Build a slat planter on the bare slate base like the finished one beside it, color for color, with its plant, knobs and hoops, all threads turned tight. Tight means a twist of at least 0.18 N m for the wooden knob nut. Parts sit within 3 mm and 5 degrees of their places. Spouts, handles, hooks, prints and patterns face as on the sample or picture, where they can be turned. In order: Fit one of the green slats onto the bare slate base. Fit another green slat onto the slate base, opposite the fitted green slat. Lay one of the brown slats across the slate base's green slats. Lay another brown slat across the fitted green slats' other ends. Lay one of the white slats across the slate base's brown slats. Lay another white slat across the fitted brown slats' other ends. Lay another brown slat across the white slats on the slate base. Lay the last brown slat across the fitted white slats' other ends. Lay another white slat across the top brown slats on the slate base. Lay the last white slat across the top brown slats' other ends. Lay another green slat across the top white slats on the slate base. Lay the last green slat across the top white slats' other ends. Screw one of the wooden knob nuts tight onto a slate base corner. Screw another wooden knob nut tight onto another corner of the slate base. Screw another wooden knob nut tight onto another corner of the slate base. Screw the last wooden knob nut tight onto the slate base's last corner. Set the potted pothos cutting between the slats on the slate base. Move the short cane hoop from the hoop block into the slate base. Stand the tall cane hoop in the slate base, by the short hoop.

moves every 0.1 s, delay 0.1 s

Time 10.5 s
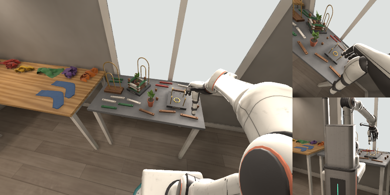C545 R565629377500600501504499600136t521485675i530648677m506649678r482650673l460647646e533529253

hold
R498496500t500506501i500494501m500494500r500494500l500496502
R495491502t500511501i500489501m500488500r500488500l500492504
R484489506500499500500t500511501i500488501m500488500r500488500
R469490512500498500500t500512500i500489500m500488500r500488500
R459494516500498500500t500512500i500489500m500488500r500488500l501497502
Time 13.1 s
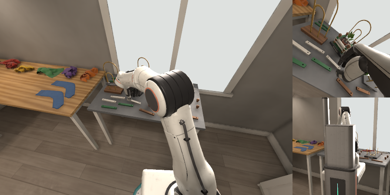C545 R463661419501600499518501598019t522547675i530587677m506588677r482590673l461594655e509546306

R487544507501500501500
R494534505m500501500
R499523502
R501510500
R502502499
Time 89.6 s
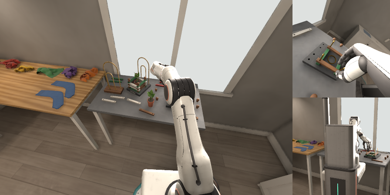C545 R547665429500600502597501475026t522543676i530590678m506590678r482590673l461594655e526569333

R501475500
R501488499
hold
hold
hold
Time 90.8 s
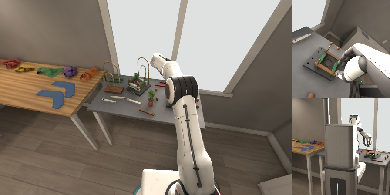C545 R547652429500600502597501475026t522543676i530590678m506590678r482590673l461594655e526566331

R483466495500499500500
R472464494500495500500
R463468493500490500500
R457474493500487500500
R453479494499485500500
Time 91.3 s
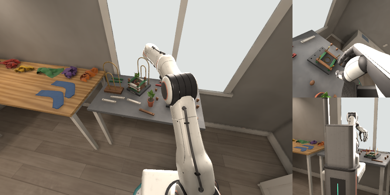C545 R532635427500600502599501485025t522543676i530590678m506590678r482590673l461594655e522560326

R451484495499483500500
R450488496500482500500
R450492497500482501500
R450496499500481501500
R449503500500479501500
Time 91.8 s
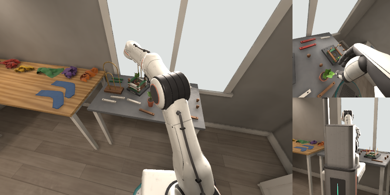C545 R504628425500600501598500518025t522543676i530590678m506590678r482590673l461594655e513555318

R450509501500477501500
R454516502500476501500
R458524503501476501500
R464533505501476501500
R471540506500476501500
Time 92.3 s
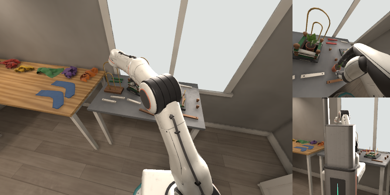C545 R478637427501600500581499559025t522543676i530590678m506590678r482590673l461594655e505554314

R481546506500477502500
R489549505501480502500
R497550505502483502500
R502550504501484501500
R505549503501487501500
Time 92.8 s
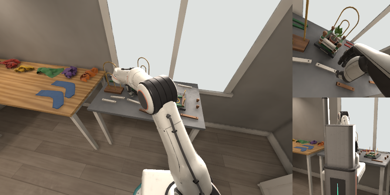C545 R470663430501600499551500586025t522543676i530590678m506590678r482590673l461594655e504557316

R506543502501491502500
R506530501501496502500
R505518500501499501500
R503508499
hold
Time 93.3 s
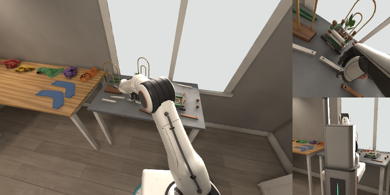C545 R471681431500600500540500591025t522543676i530590678m506590678r482590673l461594655e504562321

hold
hold
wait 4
R502502503
R503507506
R503512505
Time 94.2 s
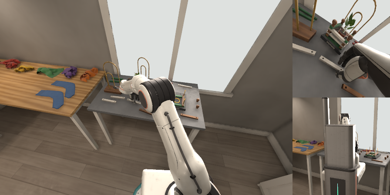C545 R471682432500600500541500591025t522543676i530590678m506590678r482590673l461594655e504562321

R502514504
R502512502
R501510500
R501504499
hold
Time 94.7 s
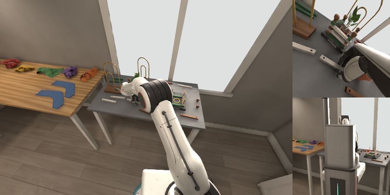C545 R472689434500600500541500591025t522543676i530590678m506590678r482590673l461594655e503567324

hold
Rt500510499m500491496
Rt501515497i501496500
Rt501515497i501491497m500491496
Rt501516496m500491496
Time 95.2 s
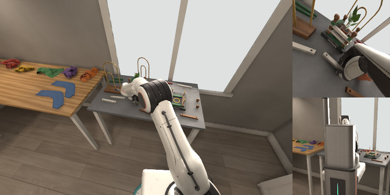C545 R472689434500600500541500591014t522551675i531589678m506584675r482590673l461594655e503567325

Rt501518495
Rt501519494
Rt501518494m501492496
Ri499492498
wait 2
R501494499
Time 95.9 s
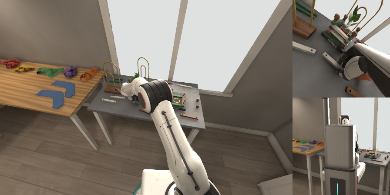C545 R472689434500600500541500591013t522552676i531588678m506583675r482590673l461594655e503567325

R501486499
R501472501
R501460502
R501453504
R502450506499499500500
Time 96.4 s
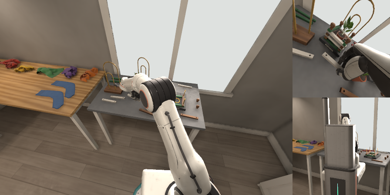C545 R472676435500600500541500591013t522552676i531588678m506583675r482590673l461594655e504562321

R504448509
R508449511
R514452511499499501500
R521455510
R530461506499499501500
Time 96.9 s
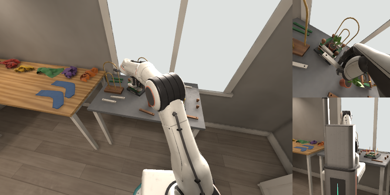C545 R477649440499600499539501592013t522552676i531588678m506583675r482590673l461594655e509556317

R537466501499498500500
R543473496499498500500
R546479491499498501500
R548485488499498501500
R549488487499498500500
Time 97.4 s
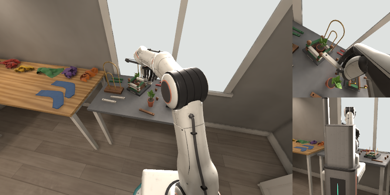C545 R499633439498600497536503593013t522552676i531588678m506583675r482590673l461594655e520547312

R550493485499497500500
R549496485499497500500
R549499485499498500500
R549502484499498500500
R549505484499497500500
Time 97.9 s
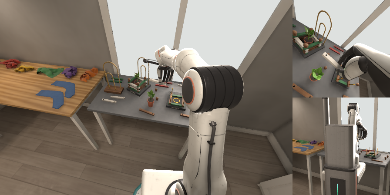C545 R526631432498600496531505595013t522552676i531588678m506583675r482590673l461594655e531540302

R549508485499497500500
R548512486499497500500
R547515487500497500500
R545519489500497500500
R542524490499497500500
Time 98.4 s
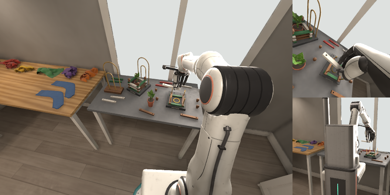C545 R552638425498600495525505597013t522552676i531588678m506583675r482590673l461594655e539537297

R536528493499497500500
R528528495500498499500
R517522497500499499500
R507514498500499500500
R502506499
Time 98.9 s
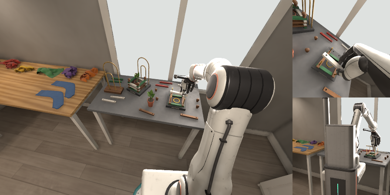C545 R567651422498600493521507598013t522552676i531588678m506583675r482590673l461594655e545540302

R500501499
hold
hold
hold
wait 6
R499498498501496499500
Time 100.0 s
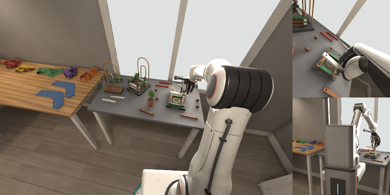C545 R568653422498600493520507598013t522552676i531588678m506583675r482590673l461594655e546540303

R498498497502493498500
R498498496502493498500
R499498496502493498500
hold
hold
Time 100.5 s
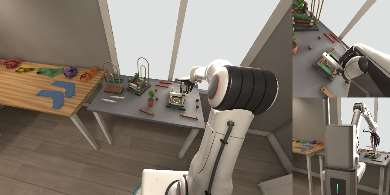C545 R567653421503600496509503600013t522552676i531588678m506583675r482590673l461594655e546539301

R500500499
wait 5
R500499499500499500500
hold
hold
R500503497
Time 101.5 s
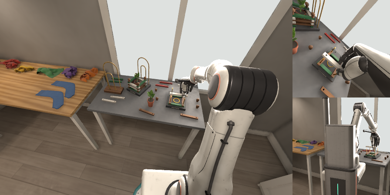C545 R567653421503600496508504600013t522552676i531588678m506583675r482590673l461594655e546539301

R500507496
R500509497
R500508498500499500500
R499507498
R500507499500500500500
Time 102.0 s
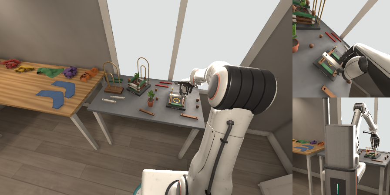C545 R567657420503600496508504600013t522552676i531588678m506583675r482590673l461594655e546540302

R500506499
R500506499
hold
hold
R500499499
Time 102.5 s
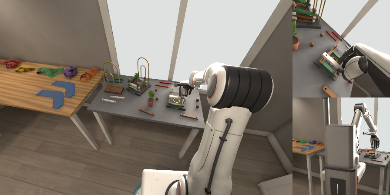C545 R567660420503600496508504600013t522552676i531588678m506583675r482590673l461594655e547541303

hold
hold
R500503499
R500508499
R500516499500500501500
R501522499501500502500
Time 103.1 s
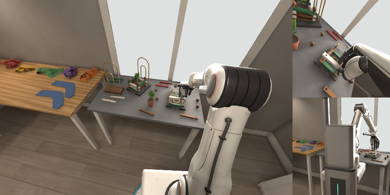C545 R567662420503600496508504600013t522552676i531588678m506583675r482590673l461594655e547541304

R501524499501500502500
R501523499501500502500
R500516499
R500510499501500501500
hold
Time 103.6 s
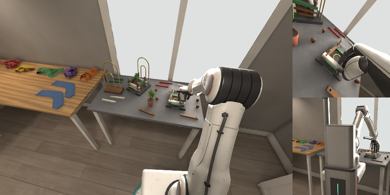C545 R567675420499600497508503600013t522552676i531588678m506583675r482590673l461594655e549545310

R500501499
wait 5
R499500499
hold
hold
Rt501513496i500494498m500494497
Rt500504499i500498500m500498499
Rt500499500i500501500m500501500
Rt500499500i500501500m500501500r500502500l500502500
Rt500498500i500502500m500502500r500503500l500503500
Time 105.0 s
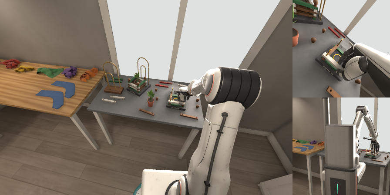C545 R567676420499600497508503600015t522551676i531589678m506584675r482590673l461594655e549546310

R500499500r500501500l500501500
R500493500r500499500
R499485499m500499500
R495472500t500497500i499499500m500500501l500499500
R490462501t499495500m500502502l500499500
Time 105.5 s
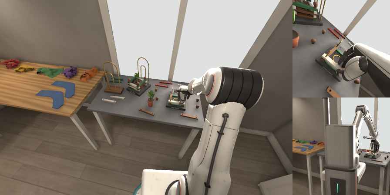C545 R567672420499600497508503600018t522549676i531591678m506586675r482591673l461595655e549545309

R481457502m500503502l500499500
R473459504r500499500
R466461506m500502501
R461465506499501500500
R458470506t500499501
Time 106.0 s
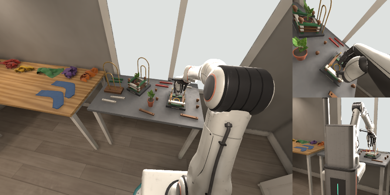C545 R553650423499600497508503600024t521544676i530590678m505589677r482590673l460594656e543539300

R456474507500501500500
R455478508
R453480508501500500500
R451483508501501500500
R451487508
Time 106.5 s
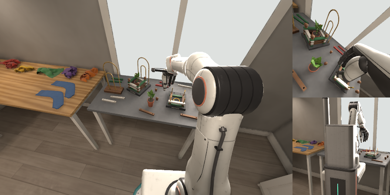C545 R527637427500600498510502600025t521543677i530590678m505589678r482590673l460594656e535537297

R450491509
R451493509501501500500
R449496509
R449499509
R450504509501501500500
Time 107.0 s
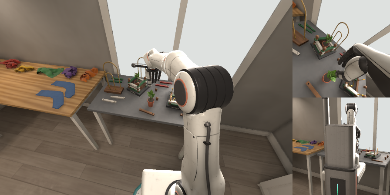C545 R499634433500600498512502599025t521543677i530590678m505589678r482590673l460594656e526540302

R451506509
R451510509501501501500
R453513509
R454517508
R455519508501501500500
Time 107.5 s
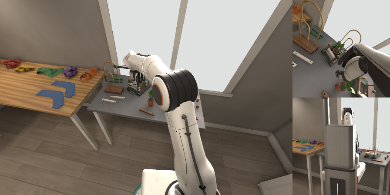C545 R471640438500600499513501599025t521543677i530590678m505589678r482590673l460594656e514549312

R457523508
R458527508
R462531507502500501500
R464535506
R469538505
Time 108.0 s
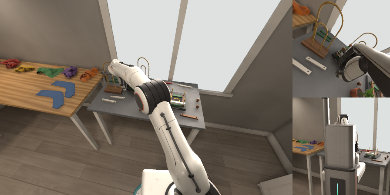C545 R450653442501600499514501599025t521543677i530590678m505589678r482590673l460594656e501564321

R473541505
R480543503
R489539502
R495528501
R499517500
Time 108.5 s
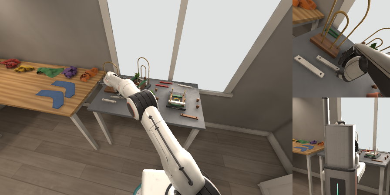C545 R436677444500600500514500599025t521543677i530590678m505589678r482590673l460594656e492582327

R500506500
hold
R501498499
hold
hold
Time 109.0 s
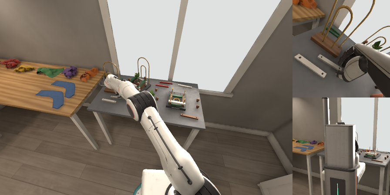C545 R436681445500600500514500599025t521543677i530590678m505589678r482590673l460594656e491584328

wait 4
R502498499
hold
R502498499
hold
hold
R500502502
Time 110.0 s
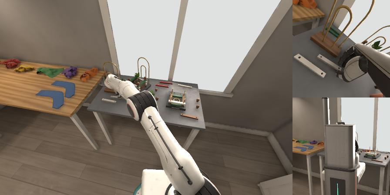C545 R436680445500600500514500599025t521543677i530590678m505589678r482590673l460594656e491584328

R500507506
R500513508
R499516507
R500514503500500500500
R501511500
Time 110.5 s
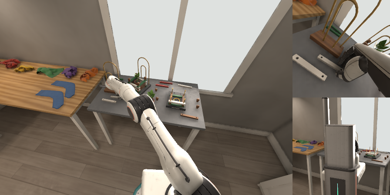C545 R436687448500600500514500599025t521543677i530590678m505589678r482590673l460594656e490591331

R501505499
hold
hold
Rt500506499i499495500m500495500r500494500l500494500
hold
Rt500506500i500495500m500495500r500494500l501494500
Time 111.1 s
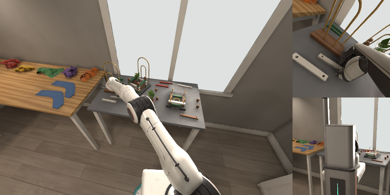C545 R436689448500600500514500599021t521545677i530588678m505587678r482587673l460591656e490593331

Rt500504500i500494500m500495500r500494500l501493499
Rt500498500i500494500m501500500r500494500l500494500
Rt500504498i500497499m500499499r500496500
Rt501513496i500495498m500498499
Rt502522493i499492496m500495498
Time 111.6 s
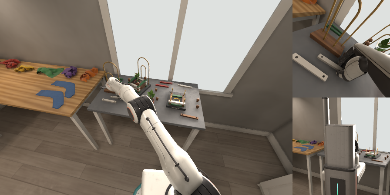C545 R436689448500600500514500599015t521547676i530583679m506584678r482579673l461582655e490593331

Rt502521493i499490496
Rt502520494i499489496m500493497
hold
hold
R501493499
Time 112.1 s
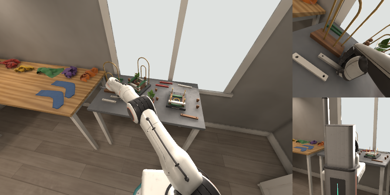C545 R435689448500600500514500599012t522550676i530584678m505584678r482579673l461582656e490593331

R502485499
R507471498
R514461497
R523456497500501500500
R531457497
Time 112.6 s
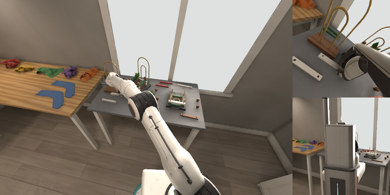C545 R440676448500600500515500599012t522551676i530585678m505584678r482579673l461582655e492585329

R537461496
R541465496
R543469497499501499500
R546470498
R547474498
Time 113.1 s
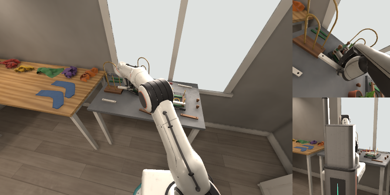C545 R461657447501600500516499599012t522551676i530585678m505584678r482579673l461582655e503565324

R548478498
R550481499500501499500
R550483499
R551486499
R551488499499501500500
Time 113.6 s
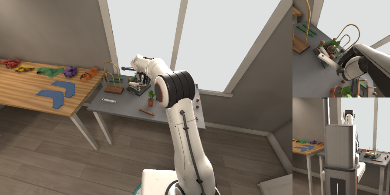C545 R488646447501600501517499599012t522551676i530585678m505584678r482579673l461582655e516554318

R552490500499502500500
R553492500
R553495500500501499500t501518494i500488496m501493497r500499499
R553496500500502499500
R553498500500502499500
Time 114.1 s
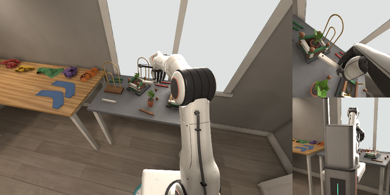C545 R516642447502600500519500598012t522551676i530584678m505584678r482578673l461582655e527549315

R553499500
R552500500500501499500
R552501501500502499500
R552503501
R552504500500502500500
